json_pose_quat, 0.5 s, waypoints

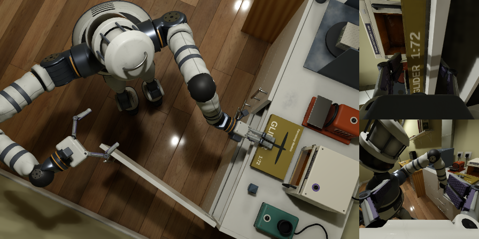R 324 -110 1120, -33 94 -7, 93 31 -17, 120. L 546 416 812, 70 69 -20, -14 -14 -98, 80. Camera 533 50 2098, -15 6 -99, 36 93 0
{"right": {"position": [0.324, -0.110, 1.120], "rotation": [0.587, -0.472, -0.559, -0.347], "gripper": 0.120}, "left": {"position": [0.546, 0.416, 0.812], "rotation": [0.582, -0.715, 0.299, -0.245], "gripper": 0.080}}

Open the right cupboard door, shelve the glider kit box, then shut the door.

{"right": {"position": [0.324, -0.110, 1.121], "rotation": [0.587, -0.471, -0.559, -0.346]}, "left": {"position": [0.554, 0.425, 0.795], "rotation": [0.582, -0.717, 0.297, -0.242]}}
